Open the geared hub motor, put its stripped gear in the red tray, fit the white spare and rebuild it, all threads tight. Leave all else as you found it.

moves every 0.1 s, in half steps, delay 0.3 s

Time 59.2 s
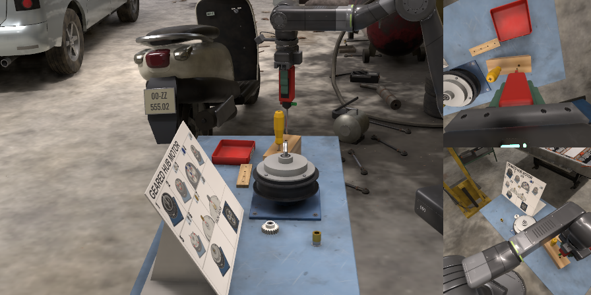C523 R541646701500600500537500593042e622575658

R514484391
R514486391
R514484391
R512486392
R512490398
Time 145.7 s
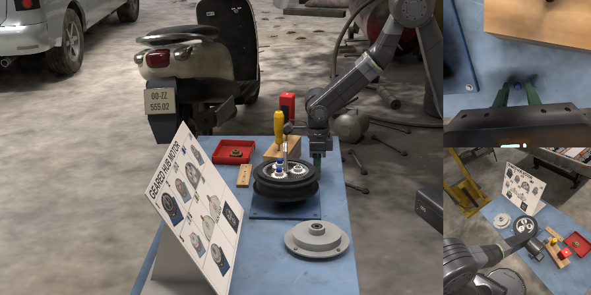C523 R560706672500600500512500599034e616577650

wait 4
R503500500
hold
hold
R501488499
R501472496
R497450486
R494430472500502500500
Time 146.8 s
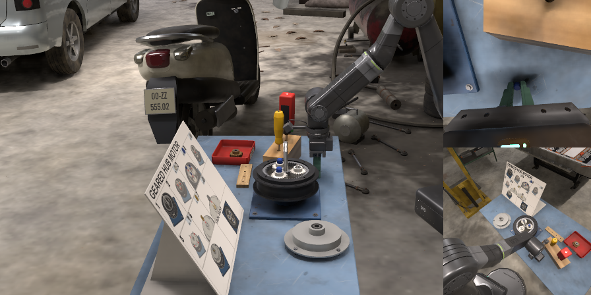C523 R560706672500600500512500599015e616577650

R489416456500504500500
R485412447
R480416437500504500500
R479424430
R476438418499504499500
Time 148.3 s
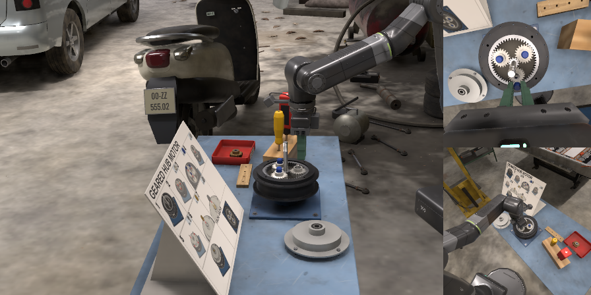C523 R543672629500600500521500598015e626573633

R503500500
hold
hold
hold
hold
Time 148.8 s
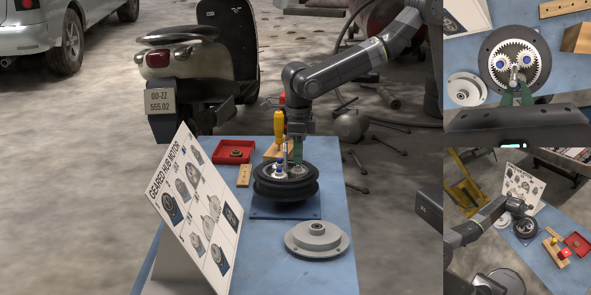C523 R541675629500600500521500598015e623574633

hold
hold
R503500503
R503502503
R503506500
R503508500
R503508500
R501506501
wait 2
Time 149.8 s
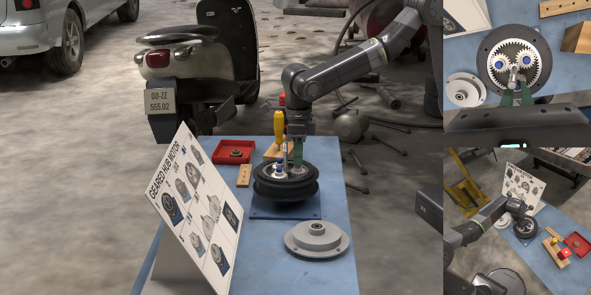C523 R541676629500600500521500598015e623574633

R501502501
R501498501
R500496500
R499496499
R504498499
R509500503
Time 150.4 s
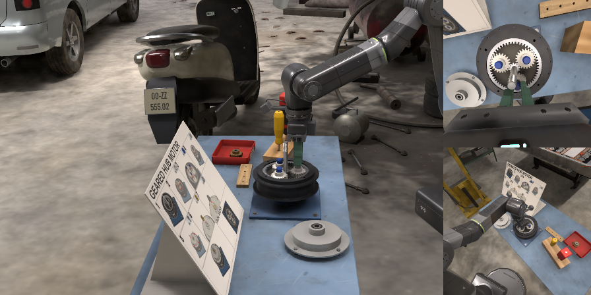C523 R541676629500600500521500598015e623574633

R503498503
R496498501
R499500499
R506500497
R507498501
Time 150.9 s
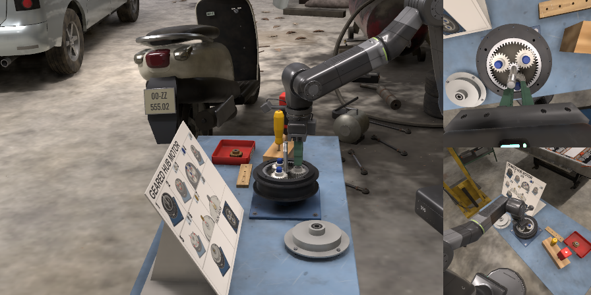C523 R541676630500600500521500598015e623574633

R503498506
R499500501
R500500494
R501502496
R503506503
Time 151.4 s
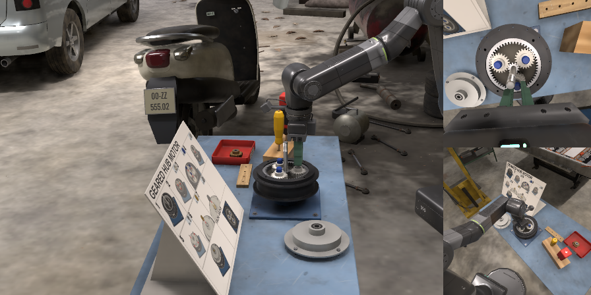C523 R541676630500600500521500598015e623574633

hold
R504502501
hold
hold
R504502501
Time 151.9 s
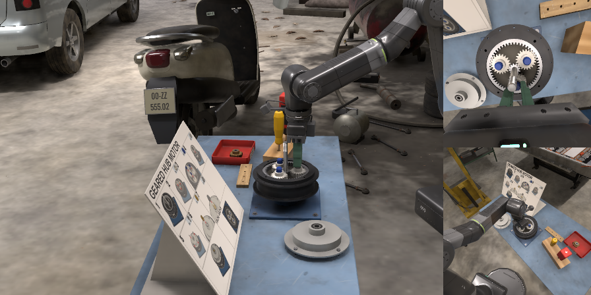C523 R541677629499600500521500598015e623574633

R504504501
R504510501
R504512501
R504512501
R504516501
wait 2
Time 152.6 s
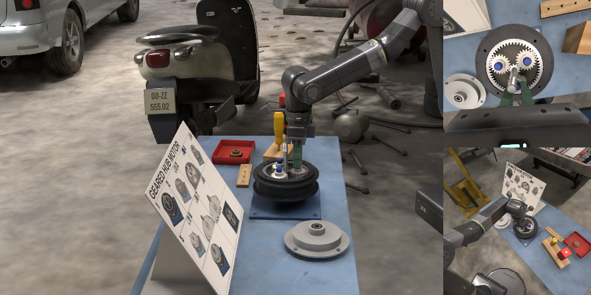C523 R541678629499600500521500598015e622574633

hold
R504508501
R504504501
R504500501
R504494501
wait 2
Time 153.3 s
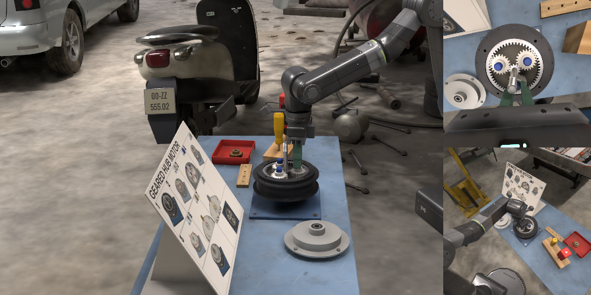C523 R541678629499600500521500598015e622574633

R504494501500500500519
hold
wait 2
R504494501
hold
hold
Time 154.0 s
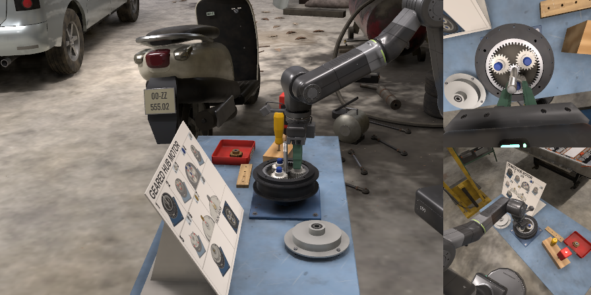C523 R541678629500600500521500598034e622574633

hold
R503490500
R504478499
R513468496
R521464487500500500526
R528472466
R524486443500498500500
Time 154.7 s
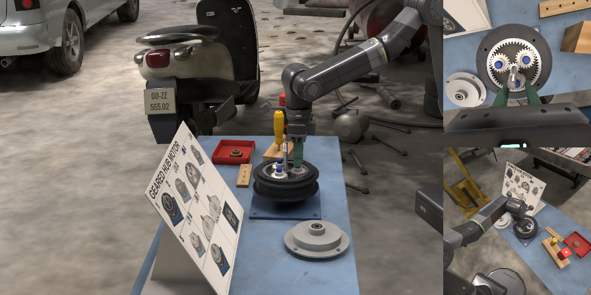C523 R541676629500600500521500598034e623574633

R514500422500496500500
R507510409500494500500
R502518402
R500522402499496499500
R501522404499494499500
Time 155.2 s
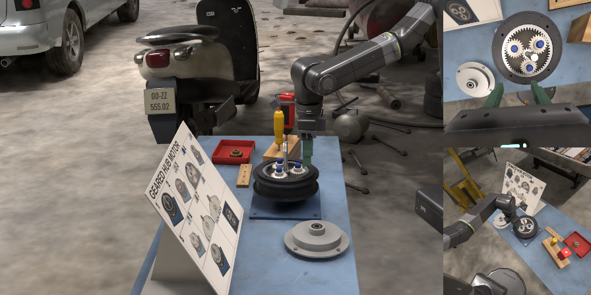C523 R546670617500600500519500598060e629572630

R501524404
R501526409499496501500
R501528418499496501500
R502534441
R501538462500498500500
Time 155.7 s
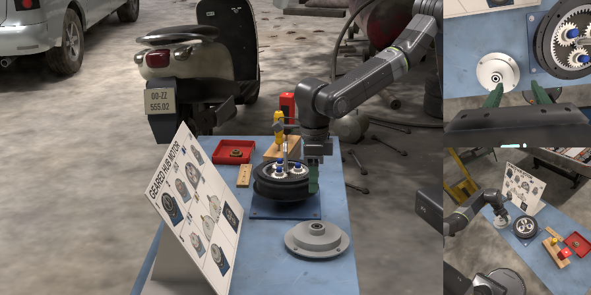C523 R546677588500600500515500599060e623577615

R500532483
R501522496
hold
hold
hold
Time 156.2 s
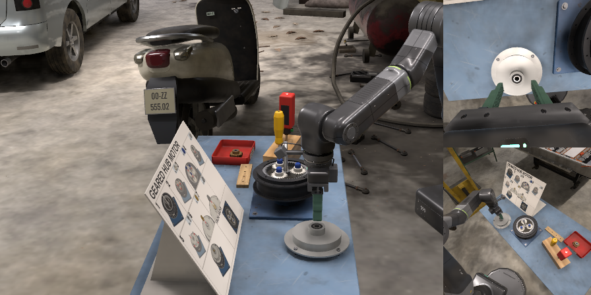C523 R546686575500600501513499599060e619582608

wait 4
R500500503
hold
hold
hold
R501510501
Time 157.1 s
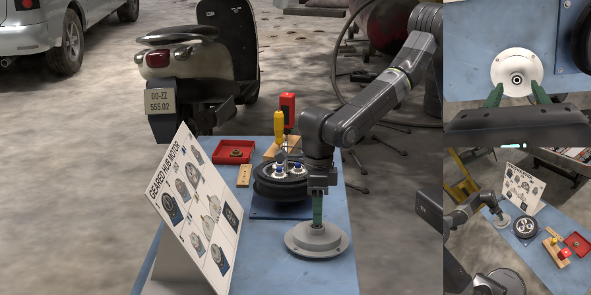C523 R546687575500600500513500599060e619582608

R501524501
R501538501
R503544503
R501534501
R501518501
hold
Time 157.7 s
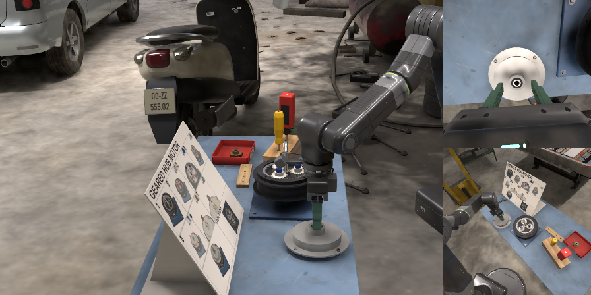C523 R546692575500600500513499599060e617584607

hold
R501498501499500501460
R501498501499500501460
R501498501500500500460
hold
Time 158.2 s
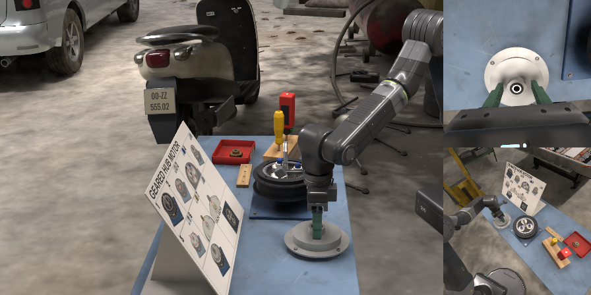C523 R546698576500600500513500599060e616585606

R501498501500500500460
R501498501500500500490
R501500501500500500490
R501500501500500500490
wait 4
R501496501
R501490501
R501476501
R501462501
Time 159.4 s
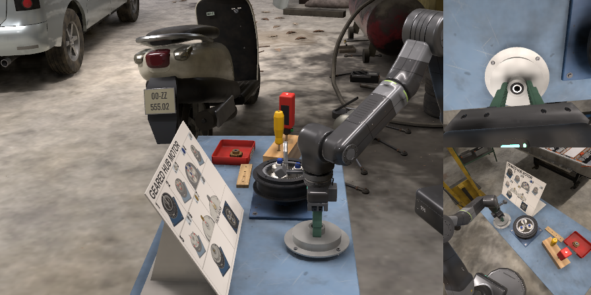C523 R546698576500600500513500599040e616585606

R501452501
R501444501
R500440506
R499440510
R499442516
